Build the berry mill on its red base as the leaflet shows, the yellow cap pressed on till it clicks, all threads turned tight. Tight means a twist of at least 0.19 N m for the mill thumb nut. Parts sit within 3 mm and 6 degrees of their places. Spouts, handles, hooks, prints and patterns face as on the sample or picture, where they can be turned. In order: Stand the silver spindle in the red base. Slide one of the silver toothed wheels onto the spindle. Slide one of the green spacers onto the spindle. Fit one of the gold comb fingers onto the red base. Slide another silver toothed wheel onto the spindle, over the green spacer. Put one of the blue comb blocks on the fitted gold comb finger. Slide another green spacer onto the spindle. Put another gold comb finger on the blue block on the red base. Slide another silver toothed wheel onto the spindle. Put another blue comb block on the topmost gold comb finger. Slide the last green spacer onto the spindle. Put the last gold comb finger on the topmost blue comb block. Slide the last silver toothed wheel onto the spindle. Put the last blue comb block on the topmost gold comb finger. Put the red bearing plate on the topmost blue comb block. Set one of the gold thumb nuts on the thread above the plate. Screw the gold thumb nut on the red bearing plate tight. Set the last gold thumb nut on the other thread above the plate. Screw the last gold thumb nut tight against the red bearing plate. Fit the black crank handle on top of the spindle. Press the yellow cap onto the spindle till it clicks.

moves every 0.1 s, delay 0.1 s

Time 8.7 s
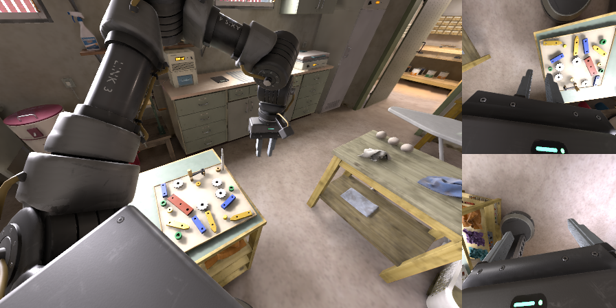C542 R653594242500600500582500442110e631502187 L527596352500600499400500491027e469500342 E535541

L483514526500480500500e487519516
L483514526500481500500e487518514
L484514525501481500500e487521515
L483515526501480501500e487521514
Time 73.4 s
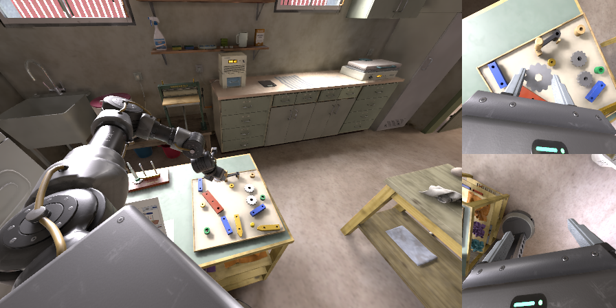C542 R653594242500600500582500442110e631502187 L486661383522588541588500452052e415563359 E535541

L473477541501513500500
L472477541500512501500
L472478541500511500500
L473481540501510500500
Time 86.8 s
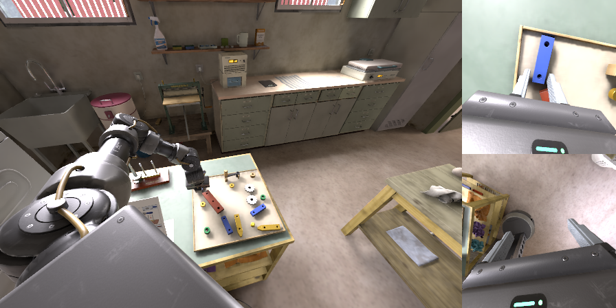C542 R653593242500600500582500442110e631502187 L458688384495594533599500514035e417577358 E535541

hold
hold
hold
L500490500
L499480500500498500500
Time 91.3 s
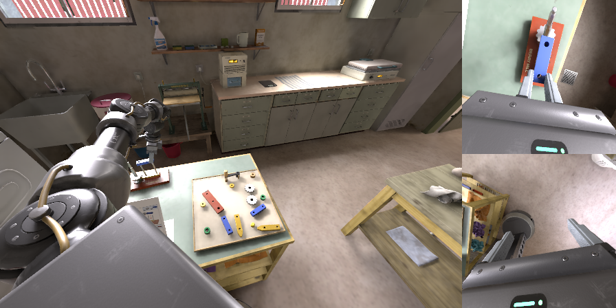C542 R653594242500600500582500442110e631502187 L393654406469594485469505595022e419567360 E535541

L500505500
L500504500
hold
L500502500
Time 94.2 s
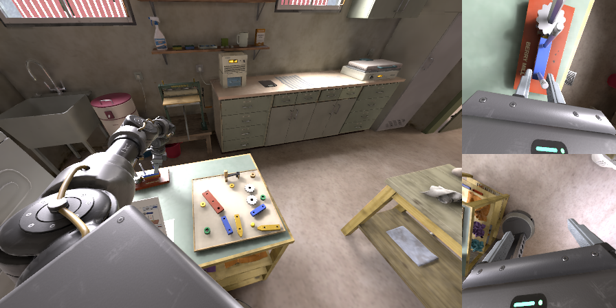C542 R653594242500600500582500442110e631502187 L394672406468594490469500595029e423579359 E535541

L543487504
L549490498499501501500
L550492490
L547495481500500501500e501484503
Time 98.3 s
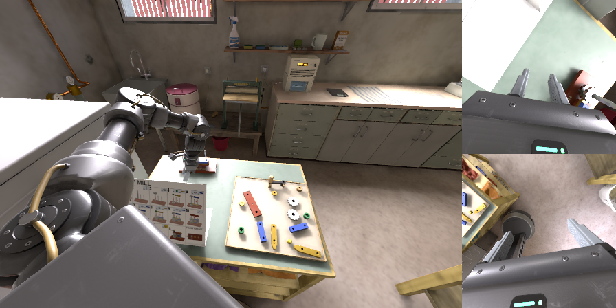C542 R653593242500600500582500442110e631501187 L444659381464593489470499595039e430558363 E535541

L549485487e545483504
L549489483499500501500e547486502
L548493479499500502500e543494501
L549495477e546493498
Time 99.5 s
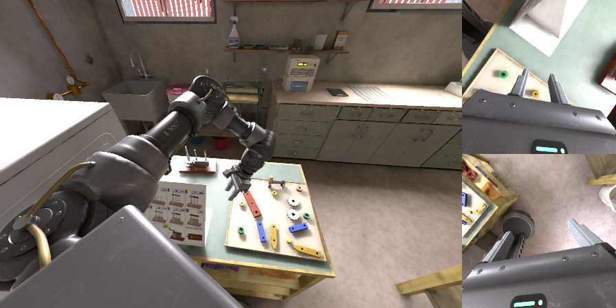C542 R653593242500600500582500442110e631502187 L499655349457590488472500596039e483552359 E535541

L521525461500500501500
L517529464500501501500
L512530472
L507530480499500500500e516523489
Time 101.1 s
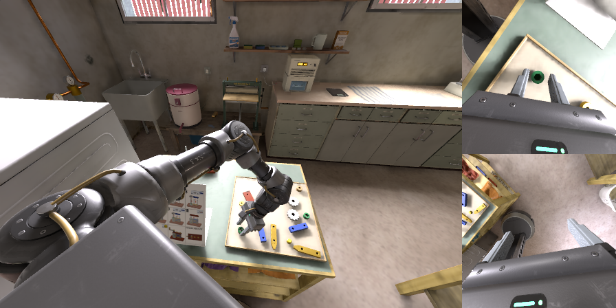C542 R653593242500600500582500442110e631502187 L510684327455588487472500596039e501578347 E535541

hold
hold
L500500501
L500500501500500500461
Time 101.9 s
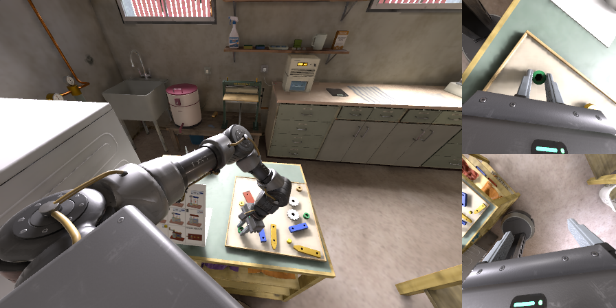C542 R653594242500600500582500442110e631502187 L510687327455588487473500596026e502581346 E535541

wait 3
L499492500
L499483502500501500500
L498477512499504500500
L495477524499508500500
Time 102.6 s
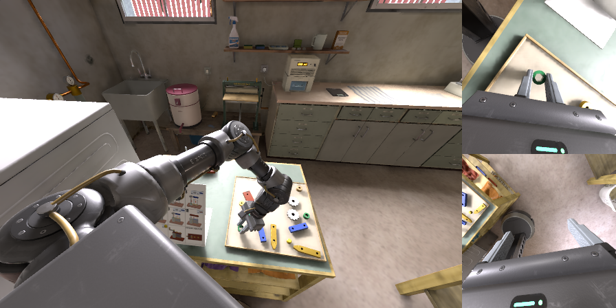C542 R653594242500600500582500442110e631502187 L510683328455588488474500596025e501578348 E535541

L490477538500512500500e496471508
L486477546500515501500e493472508
L484477550500517501500e491473508
L482479551500518500500
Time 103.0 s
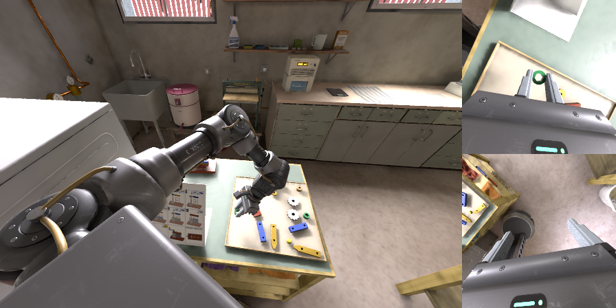C542 R653593242500600500582500442110e631501187 L506673344453588496492501600025e498567351 E535541

L479481550501518500500e482480511
L478482548501519500500e476485513
L477482547501519500500
L476483546500519500500e473485511
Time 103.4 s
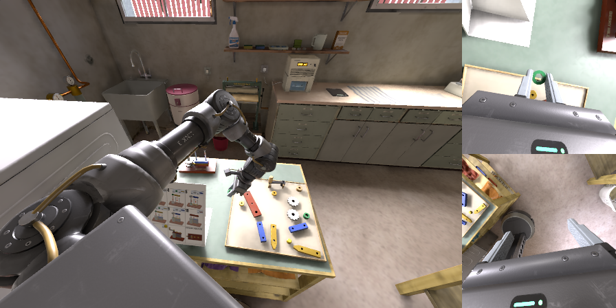C542 R653593242500600500582500442110e631501187 L497665365454588509519500598025e491558356 E535541

L475483544500520500500e467485512
L474484541500520500500e466487511
L473484541501519500500e461491511
L472486539501519500500e454498511
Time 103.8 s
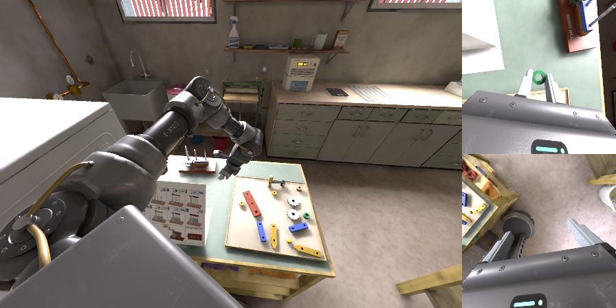C542 R653593242500600500582500442110e630502187 L487658383458588521546501589025e478552361 E535541

L470486538500519500500e452497509
L469486538500519500500e452496506
L468485537501519500500e448496503
L466486536501520500500e444498500
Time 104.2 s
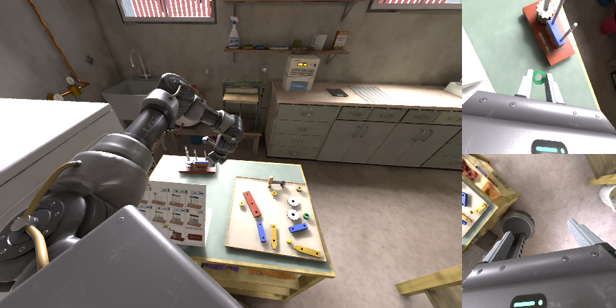C542 R653594242500600500582500442110e631502187 L476653398465588530566500575025e458551364 E535541

L464486536500520500500e440504497
L462486535500520500500e438507493
L459487533500519500500e440511490
L458488532501518500500
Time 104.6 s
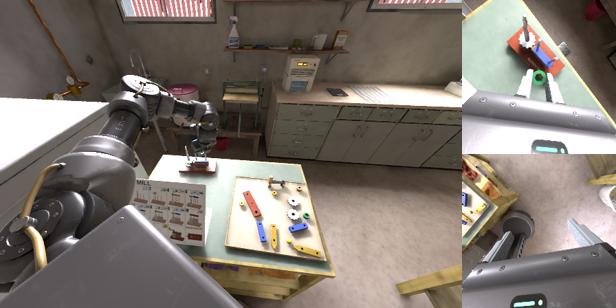C542 R653593242500600500582500442110e631501187 L461647413475588539584500554025e434552364 E535541

L457490529501517500500
L458491526500516500500e459503485
L464494521500513500500e467506486
L471499515501509500500
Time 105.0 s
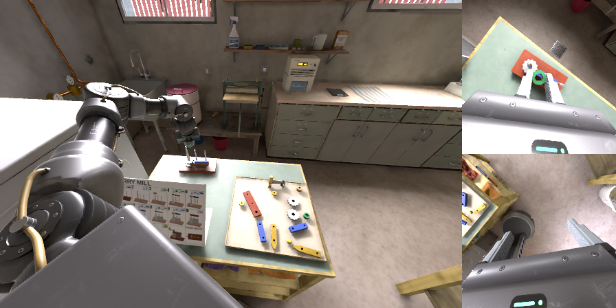C542 R653593242500600500582500442110e631501187 L441642427486588544596500530025e413554358 E535541

L483505508501505500500
L493509503500502500500
L499507500
hold
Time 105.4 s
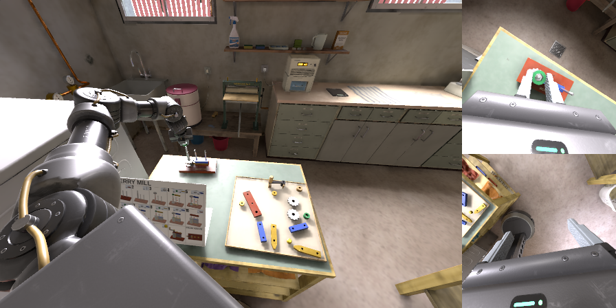C542 R653593242500600500582500442110e631501187 L435644430489588546597500523025e407556355 E535541

L500500500
hold
L500501500500501500500
L501507500
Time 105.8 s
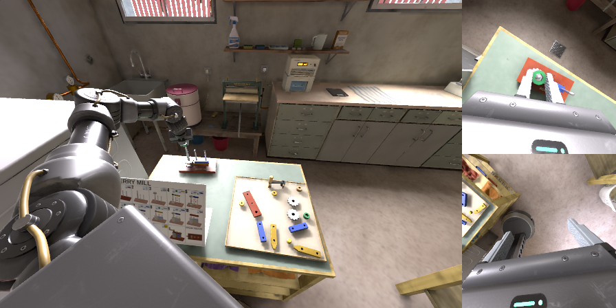C542 R653593242500600500582500442110e631501187 L435645430489588546597500523025e407557355 E535541

L502514500500501500500
L501520500
L501523500
L500525500
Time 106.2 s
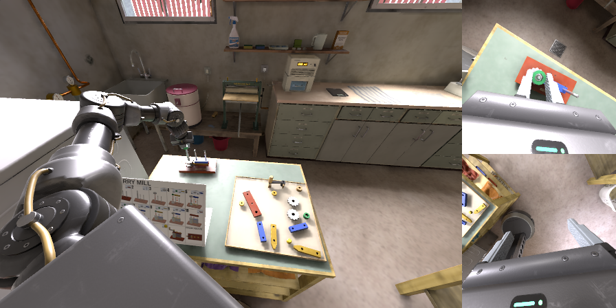C542 R653593242500600500582500442110e631501187 L435651430490588546598500522025e408559356 E535541

L500524500
L500519500
L500514500
L500507500
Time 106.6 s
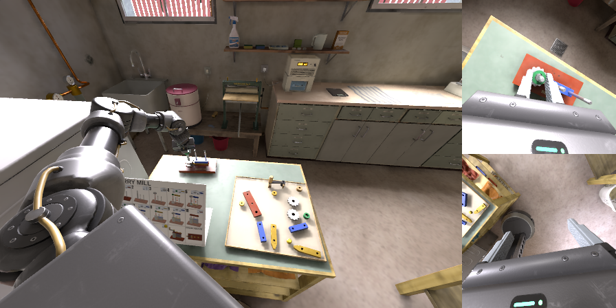C542 R653593242500600500582500442110e631501187 L435660430490588546598500522025e411564357 E535541

hold
hold
L500507500
L500515500
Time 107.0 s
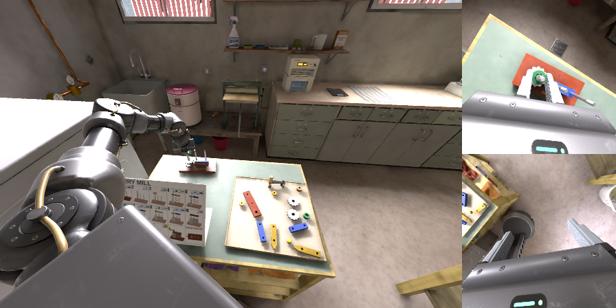C542 R653593242500600500582500442110e631501187 L435662430490588546598500522025e412565357 E535541

L500522500
L500525500
L500522499
L500515499500500500510
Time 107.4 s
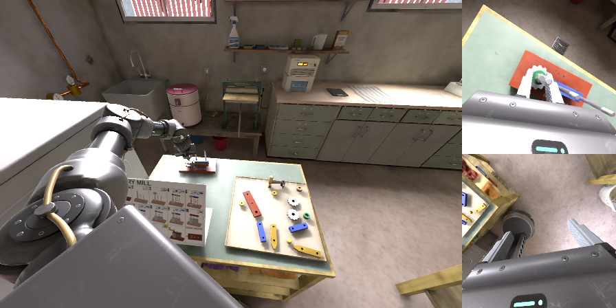C542 R653593242500600500582500442110e631501187 L435670430490588546598500522025e415570358 E535541

L500506500500500500508
hold
hold
hold
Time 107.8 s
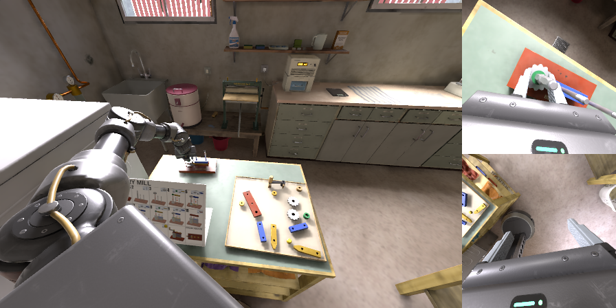C542 R653593242500600500582500442110e631501187 L435674430490588546598500522033e416572358 E535541

hold
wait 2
L500489499e497491500
L500476499e492483499
L500461500e487475497
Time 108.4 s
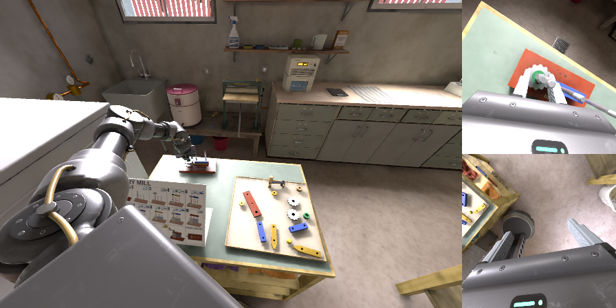C542 R653593242500600500582500442110e631502187 L435671430490588546598500522033e416571358 E535541

L499452499
L502451499499501500500
L505460495
L516469485498501500500
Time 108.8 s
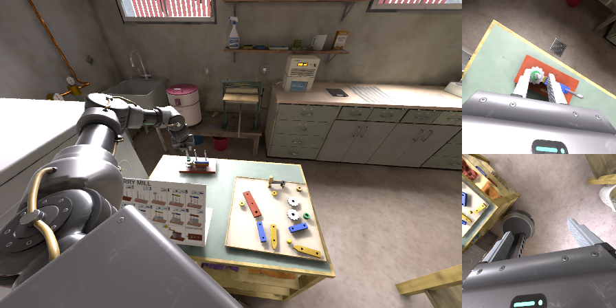C542 R653594242500600500582500442110e631502187 L436652430490589546598500521033e410561357 E535541

L528478475497502500500
L537487466496503499500
L542496461495504499500
L544501459495504499500e517494508
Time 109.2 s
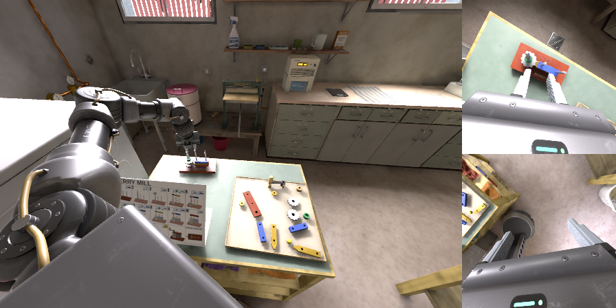C542 R653594242500600500582500442110e631502187 L446644420492590543598500518033e408556356 E535541

L544505460495504499503
L544507459494504500500
L544509459494504500500
L544510460494504499500
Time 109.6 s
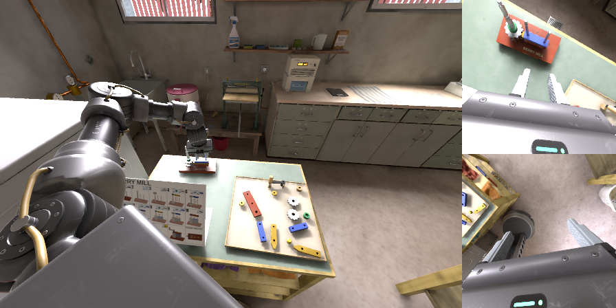C542 R653593242500600500582500442110e631501187 L464645403495593537599500512036e416554359 E535541

L543511459493505499500e533502510
L543511459493505499500e535502509
L542512460494505500500e538504508
L542513460494505500500e542505507
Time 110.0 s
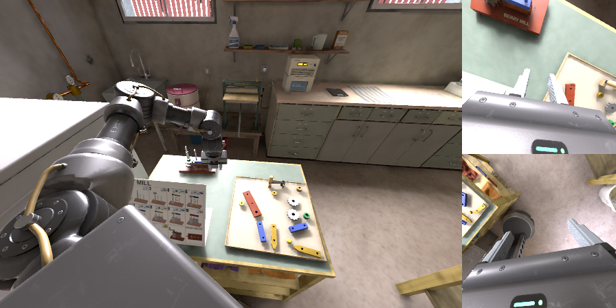C542 R653593242500600500582500442110e631501187 L482649386498596529600500506036e430555363 E535541

L542513461494504500500
L541514460494504500500
L541513461494505500500
L541514460494505499500
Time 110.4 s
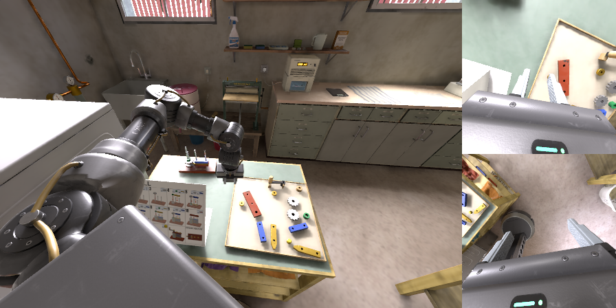C542 R653594242500600500582500442110e631502187 L499655369499598521600501499036e448558365 E535541

L541515461494505500500
L541516460494504500500e547513493
L542516461494504500500e548512490
L541517461495504500500
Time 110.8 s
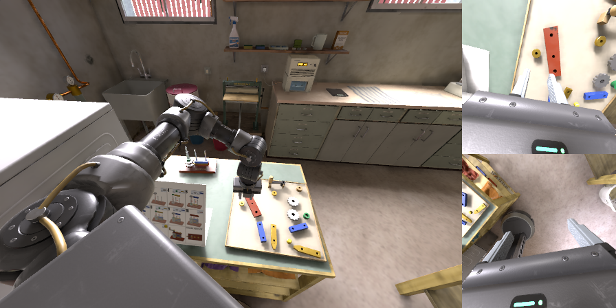C542 R653593242500600500582500442110e631502187 L517662353500599513600501492036e467564363 E535541

L540517462495504500500
L540518461495504500500
L538518463496504500500
L533517468496503500500
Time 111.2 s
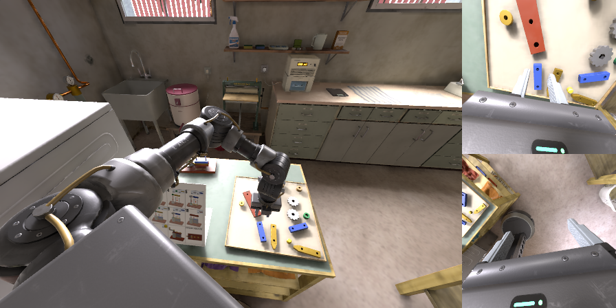C542 R653593242500600500582500442110e631501187 L536670334500600504599500486036e486571357 E535541

L528516474497502500500
L520514482498502500500
L511511489
L504506495
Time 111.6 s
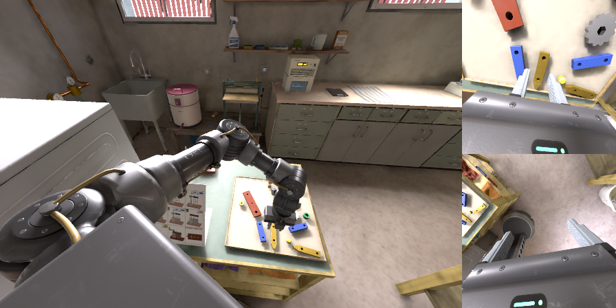C542 R653594242500600500582500442110e630501187 L546676324500600500598500483036e499578349 E535541

hold
hold
L500500501
hold
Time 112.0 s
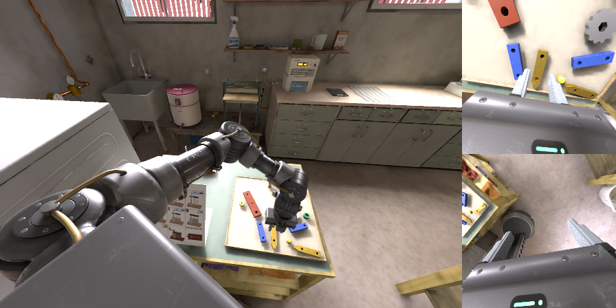C542 R653593242500600500582500442110e631502187 L547678323500600500598500482036e500579348 E535541

L500501500
L500508499
L500516500
L500521500
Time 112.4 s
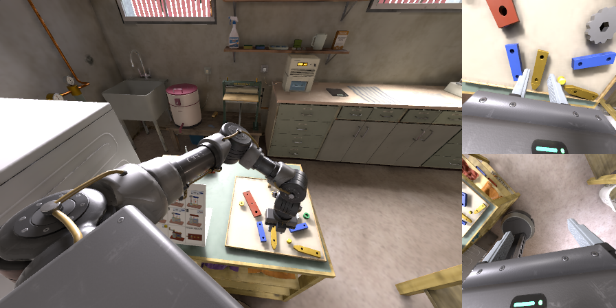C542 R653593242500600500582500442110e631502187 L547679323500600500598500482036e500580348 E535541

L500520500
L500517500e502508496
L500512500
L500507500
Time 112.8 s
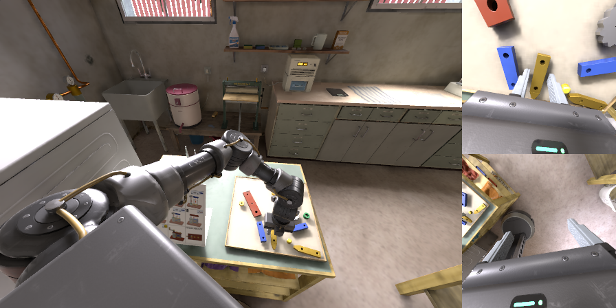C542 R653593242500600500582500442110e631502187 L547687323500600500598500482036e501585345 E535541

hold
L499500500
L499499500500500500464
hold
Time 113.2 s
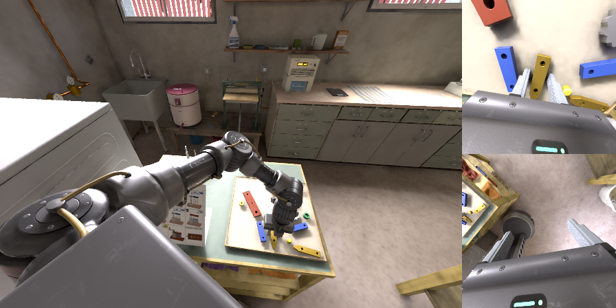C542 R653593242500600500582500442110e631501187 L547689323500600500598500482036e501586345 E535541

hold
L500500500
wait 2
L500492500
L499483502
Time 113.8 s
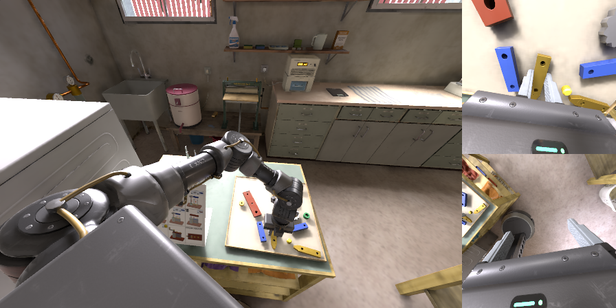C542 R653593242500600500582500442110e631501187 L547689323500600500598500482023e501586345 E535541

L495478510499501500500
L489478519499504500500
L482478530500506500500
L475479538500508500500
